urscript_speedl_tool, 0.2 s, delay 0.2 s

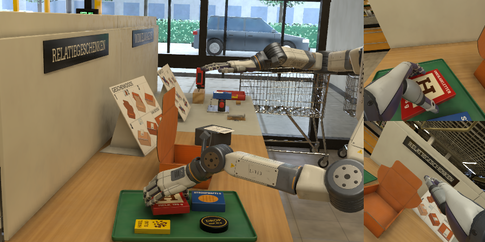R 165 245 1697, -47 88 -5, -87 -48 -10, 29, tips 56 104 74, 27 144 97, 4 153 102, -18 145 98, -40 123 85. L -27 495 1247, -13 84 53, 99 7 13, 92, tips 18 12 123, 22 -92 125, 3 -98 125, -13 -98 122, -28 -101 104. Base. Camera 538, 1 22 98, 100 -3 0

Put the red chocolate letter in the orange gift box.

speedl(in_tool([0.000, 0.000, 0.000, 0.00, 0.00, 0.00]), a=5) # right
rq_move(176) # right
set_thumb([0.000, 0.000, 0.000]) # right
set_index([0.000, 0.000, 0.000]) # right
set_middle([0.000, 0.000, 0.000]) # right
set_ring([0.000, 0.000, 0.000]) # right
set_little([0.000, 0.000, 0.000]) # right
speedl(in_tool([0.173, 0.103, -0.022, -0.24, 0.03, 0.39]), a=5) # left
rq_move(51) # left
set_thumb([-0.006, 0.001, -0.001]) # left
set_index([0.000, 0.000, 0.000]) # left
set_middle([0.000, 0.000, 0.000]) # left
set_ring([0.000, 0.000, 0.000]) # left
set_little([0.000, 0.000, 0.000]) # left
set_base([0.000, 0.000, 0.00])
